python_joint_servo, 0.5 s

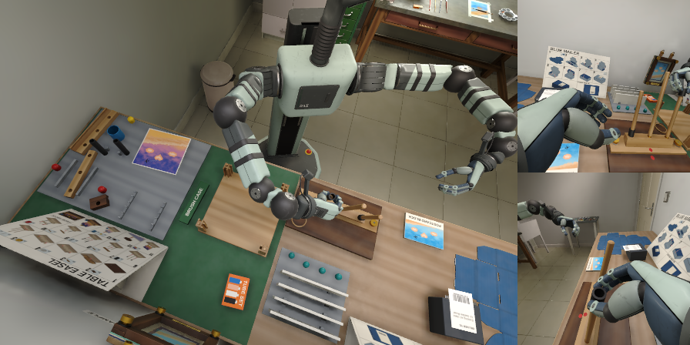R joints 124 24 36 72 -33 -59 5, 523 -28 261, -60 50 -62, 66 75 -4, 16, tips 12 23 104, 20 51 105, 6 53 105, -8 37 46. L joints 133 79 56 86 37 -52 -38, 500 334 259, -13 -86 -49, -99 16 -3, 20, tips 12 -23 105, 18 -55 105, 3 -55 105, -10 -56 102. Torso joints 649. Base. Camera 744 -294 962, -41 7 -91, 9 100 3
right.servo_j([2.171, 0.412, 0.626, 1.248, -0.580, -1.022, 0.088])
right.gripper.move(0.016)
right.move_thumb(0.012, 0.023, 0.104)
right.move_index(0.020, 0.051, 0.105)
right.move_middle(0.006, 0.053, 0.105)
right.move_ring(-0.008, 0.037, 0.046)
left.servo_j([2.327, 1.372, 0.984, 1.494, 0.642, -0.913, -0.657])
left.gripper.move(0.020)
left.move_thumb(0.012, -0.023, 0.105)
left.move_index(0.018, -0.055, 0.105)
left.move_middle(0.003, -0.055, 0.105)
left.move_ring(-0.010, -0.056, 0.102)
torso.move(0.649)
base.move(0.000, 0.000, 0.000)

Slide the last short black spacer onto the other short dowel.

right.servo_j([2.174, 0.410, 0.601, 1.285, -0.584, -0.987, 0.067])
right.gripper.move(0.001)
right.move_thumb(0.013, 0.031, 0.102)
right.move_index(0.020, 0.049, 0.105)
right.move_middle(0.005, 0.048, 0.103)
left.gripper.move(0.019)
left.move_index(0.018, -0.056, 0.105)
